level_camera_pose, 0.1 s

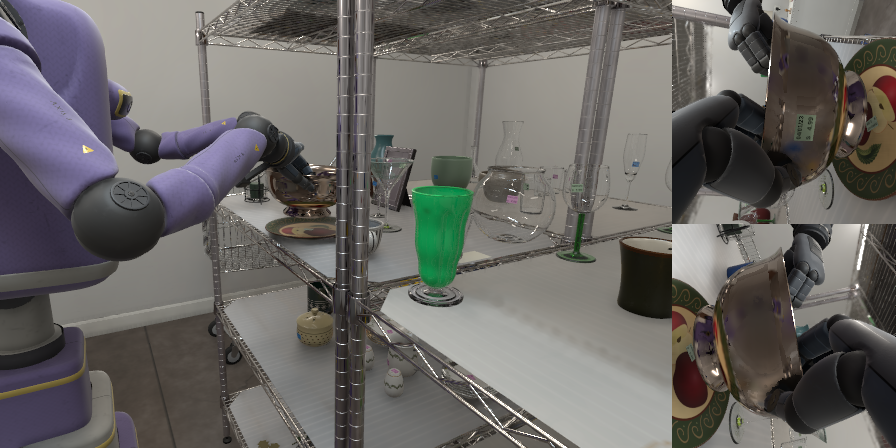R -55 134 880, 58 73 37, -12 -37 92, 0, tips 17 32 105, 26 46 106, 7 46 106. L -88 136 1055, 67 74 -1, -29 27 92, 0, tips 16 -34 105, 26 -47 106, 7 -47 106. Camera 643, 0 24 97, 100 -1 0
R486533470558573537488463592000t500500500i500500500m500500500 L478534514567574499471527592000t500500500i500500500m500500500

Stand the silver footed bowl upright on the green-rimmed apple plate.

R486536469558572537489462592000t505527487i500481488m500487493 L478536514567574499470528591000t504473486i500520487m500510495
